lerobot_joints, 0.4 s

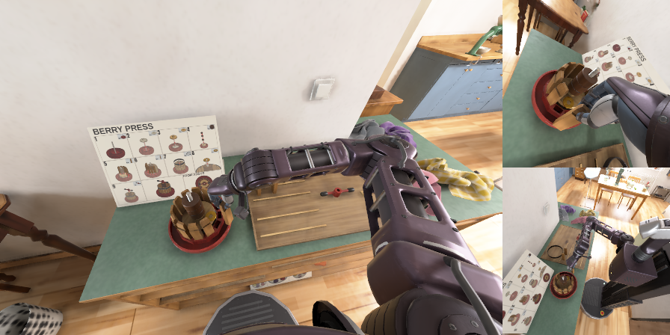R joints 81 39 -88 133 59 -63 41, 383 16 965, 1 1 -100, 54 84 1, 5, tips 13 29 104, 20 47 106, 5 47 105, -9 35 47, -18 35 43. Torso joints 662. Base. Camera 129 -16 1382, 67 -13 -74, -19 -98 0
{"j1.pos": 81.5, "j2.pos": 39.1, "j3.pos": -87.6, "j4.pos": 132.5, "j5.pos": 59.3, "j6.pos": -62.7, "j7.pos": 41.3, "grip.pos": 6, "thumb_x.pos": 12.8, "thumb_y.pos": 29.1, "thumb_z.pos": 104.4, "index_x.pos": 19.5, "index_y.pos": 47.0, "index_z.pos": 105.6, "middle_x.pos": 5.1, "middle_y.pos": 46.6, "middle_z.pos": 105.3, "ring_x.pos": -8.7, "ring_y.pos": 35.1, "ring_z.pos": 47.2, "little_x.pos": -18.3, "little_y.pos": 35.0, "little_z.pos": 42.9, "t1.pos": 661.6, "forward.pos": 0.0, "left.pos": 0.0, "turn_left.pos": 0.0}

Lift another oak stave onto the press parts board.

{"j1.pos": 78.6, "j2.pos": 61.7, "j3.pos": -88.1, "j4.pos": 133.8, "j5.pos": 60.4, "j6.pos": -52.6, "j7.pos": 32.2, "grip.pos": 0, "thumb_x.pos": 14.7, "thumb_y.pos": 45.2, "thumb_z.pos": 98.4, "index_x.pos": 18.2, "index_y.pos": 39.6, "index_z.pos": 102.8, "middle_x.pos": 4.6, "middle_y.pos": 39.0, "middle_z.pos": 101.8, "ring_x.pos": -8.9, "ring_y.pos": 35.2, "ring_z.pos": 47.2, "little_x.pos": -17.9, "little_y.pos": 35.1, "little_z.pos": 42.8, "t1.pos": 662.3, "forward.pos": 0.0, "left.pos": -0.1, "turn_left.pos": 0.0}
